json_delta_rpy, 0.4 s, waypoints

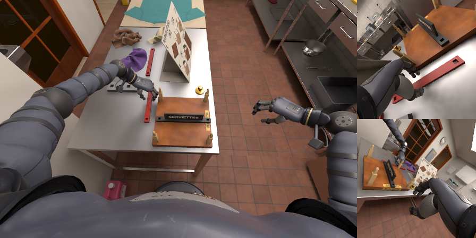R 449 -298 173, 25 33 -91, 55 73 42, 34, tips 15 22 125, 24 71 126, 6 72 125, -10 40 66, -21 39 60. L 604 216 34, 0 0 -100, -8 100 0, 36, tips 15 -22 124, 24 -73 125, 6 -72 125, -10 -40 66, -21 -39 60. Base. Head 5 60. Camera 116 6 675, 50 4 -87, 9 -100 0

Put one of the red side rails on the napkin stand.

{"right": {"position": {"x": 0.1, "y": -0.1, "z": 0.0}, "thumb": {"thumb_x": -0.1, "thumb_y": 0.1, "thumb_z": 0.0}, "index": {"index_x": 0.0, "index_y": 0.7, "index_z": -0.4}, "ring": {"ring_x": 0.0, "ring_y": 0.1, "ring_z": -0.7}, "little": {"little_x": 0.3, "little_y": 0.0, "little_z": 0.0}}, "left": {"position": {"x": 0.3, "y": -0.1, "z": -19.4}, "rotation": {"roll": 0.0, "pitch": -0.1, "yaw": 0.0}, "thumb": {"thumb_x": 0.1, "thumb_y": -0.4, "thumb_z": 0.1}, "index": {"index_x": 0.0, "index_y": 0.8, "index_z": 0.0}, "middle": {"middle_x": 0.0, "middle_y": 0.7, "middle_z": -0.4}, "ring": {"ring_x": -0.1, "ring_y": -0.4, "ring_z": -0.3}, "little": {"little_x": -0.1, "little_y": -0.1, "little_z": -0.4}}, "head": {"pan": 0.1, "tilt": 0.0}}
